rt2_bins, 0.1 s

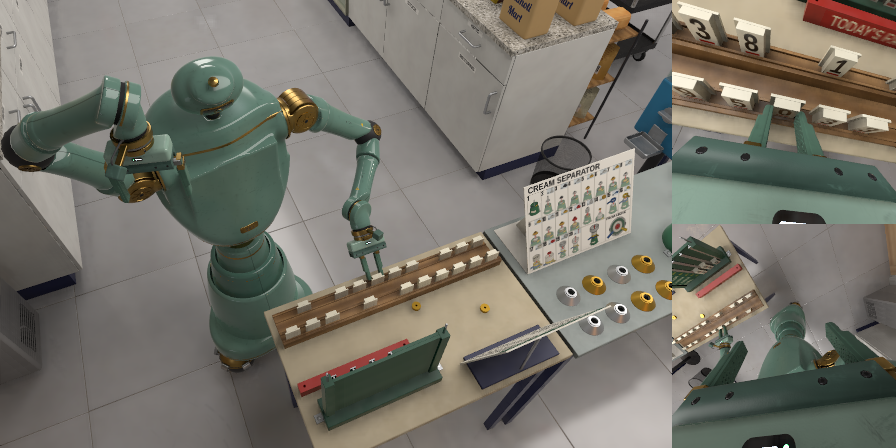R 338 -221 633, 5 -1 -100, -43 -90 -2, 110. L 440 273 31, 70 -13 -70, -17 -98 0, 31. Base. Camera 1067 -273 1364, -51 33 -79, 54 84 0

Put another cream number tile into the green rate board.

0 128 128 128 128 128 128 0 128 128 132 128 128 128 210 128 128 128
